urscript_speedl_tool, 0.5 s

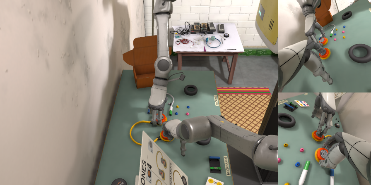R 40 860 794, 0 100 0, -35 0 -94, 45, tips 14 21 134, 26 81 135, 6 82 135, -12 47 60. L 95 848 649, -3 100 3, 47 4 -88, 104, tips 9 10 133, 26 -112 135, 7 -113 135, -11 -44 71. Camera 887, -4 67 75, 100 6 0

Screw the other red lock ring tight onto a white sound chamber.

speedl(in_tool([0.001, 0.000, 0.000, 0.01, 0.01, 0.43]), a=5) # right
rq_move(180) # right
set_thumb([0.000, 0.000, 0.000]) # right
set_index([0.000, 0.000, 0.000]) # right
set_middle([0.000, 0.000, 0.000]) # right
set_ring([0.000, 0.000, 0.000]) # right
speedl(in_tool([0.000, 0.000, 0.000, 0.00, 0.00, 0.00]), a=5) # left
rq_move(2) # left
set_thumb([0.000, 0.000, 0.000]) # left
set_index([0.000, 0.000, 0.000]) # left
set_middle([0.000, 0.000, 0.000]) # left
set_ring([0.000, 0.000, 0.000]) # left
